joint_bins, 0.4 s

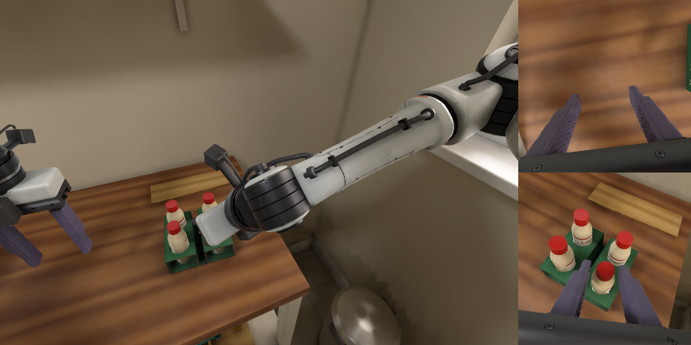R joints 105 32 -112 126 47 -62 88, 489 -35 972, 62 27 -73, 40 -92 0, 40. L joints 103 45 -102 92 -81 87 -133, 501 246 968, 0 0 -100, 2 -100 0, 71. Torso joints 369. Base. Camera 152 -26 1350, 75 -24 -62, -31 -95 0

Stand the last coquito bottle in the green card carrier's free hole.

133 129 132 129 137 127 124 81 128 128 128 128 128 128 128 140 128 128 128 128
